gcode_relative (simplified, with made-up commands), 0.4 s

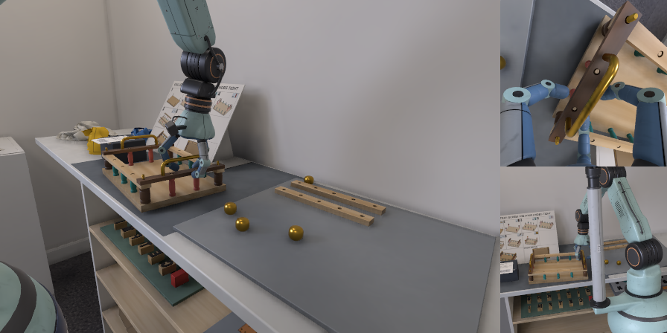R 395 194 64, -13 10 -99, 12 99 9, 46, tips 0 -32 133, 25 15 132, -27 16 132. Base. Camera 33 -362 284, 69 66 -30, 70 -71 3

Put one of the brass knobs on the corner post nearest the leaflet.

G91 G1 X-8.1 Y-11.8 Z56.0 A-1.2 B-1.4 C-5.9 S45.7
M100 (thumb) 0.0 1.1 -0.6
